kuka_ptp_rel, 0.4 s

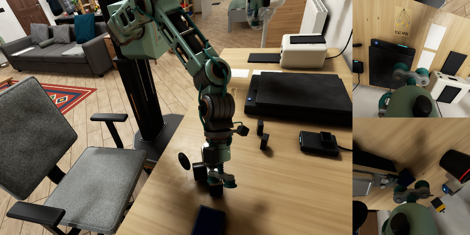R joints 118 29 -12 72 25 -13 65, 586 -673 99, 17 -54 -82, 91 -22 34, 40. L joints 139 -14 32 72 27 -64 9, 582 -14 300, 0 0 -100, 0 100 0, 40. Torso joints 608. Camera 649 -949 537, -39 69 -61, 91 38 -15

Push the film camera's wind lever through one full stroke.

R: PTP_REL {A1 -1.20, A2 -0.07, A3 0.69, A4 0.01, A5 -0.27, A6 1.23, A7 0.48}
L: PTP_REL {A1 -0.19, A2 -0.03, A3 -0.14, A4 -0.24, A5 -0.05, A6 -0.11, A7 -0.09}
